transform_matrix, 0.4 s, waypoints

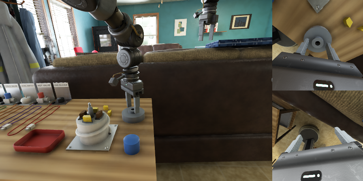R 487 -335 316, 0 0 -100, 0 -100 0, 110. L 527 186 50, 0 0 -100, 99 -16 0, 58. Camera 105 500 311, 74 -59 -33, -64 -77 -5
right matrix: 1.000 -0.001 -0.002 0.487 -0.001 -1.000 -0.001 -0.335 -0.002 0.001 -1.000 0.316; gripper: 0.110
left matrix: 0.157 0.988 -0.001 0.527 0.988 -0.157 0.001 0.186 0.001 -0.001 -1.000 0.050; gripper: 0.058

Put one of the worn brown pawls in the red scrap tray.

right matrix: 1.000 -0.001 -0.001 0.487 -0.001 -1.000 -0.001 -0.335 -0.001 0.001 -1.000 0.316
left matrix: 0.405 0.914 0.001 0.525 0.914 -0.405 0.000 0.260 0.001 0.001 -1.000 0.129; gripper: 0.018
